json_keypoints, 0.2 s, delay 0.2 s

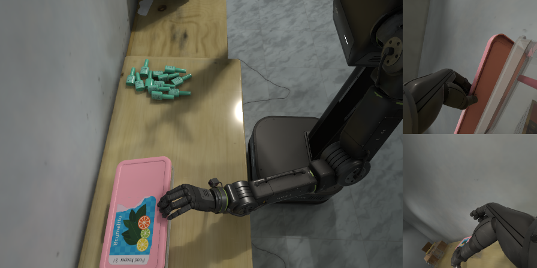R 480 -53 356, -11 99 4, 99 11 1, 81, tips 13 -10 103, 18 89 104, 3 90 105, -11 90 102, -24 88 86. L 578 465 130, 88 43 -21, -32 21 -92, 0, tips 14 -34 104, 20 -46 105, 4 -45 104, -10 -42 102, -23 -44 92. Camera 492 632 777, 0 -50 -87, -100 -3 1
{"right": {"points": [493.3, -171.8, 350.6, 429.8, -58.4, 355.1, 529.8, -47.1, 356.6], "thumb": [12.5, -10.3, 103.3], "index": [17.8, 89.0, 104.3], "middle": [3.3, 89.6, 105.3], "ring": [-10.6, 89.9, 102.2], "little": [-23.6, 87.9, 85.8]}, "left": {"points": [471.9, 413.4, 154.4, 574.4, 466.8, 120.6, 580.7, 462.5, 139.0], "thumb": [14.2, -34.3, 104.2], "index": [19.6, -45.9, 104.9], "middle": [4.2, -45.0, 104.1], "ring": [-9.7, -41.8, 101.9], "little": [-23.3, -44.0, 91.7]}}

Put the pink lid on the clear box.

{"right": {"points": [493.6, -171.9, 350.4, 430.1, -58.4, 355.0, 530.0, -47.1, 356.5]}, "left": {"points": [470.2, 415.2, 155.7, 571.3, 468.5, 117.7, 578.4, 464.2, 135.9], "thumb": [11.5, -58.2, 92.7], "index": [16.2, -31.4, 98.1], "middle": [3.8, -39.4, 101.2], "ring": [-9.3, -37.1, 100.0]}}
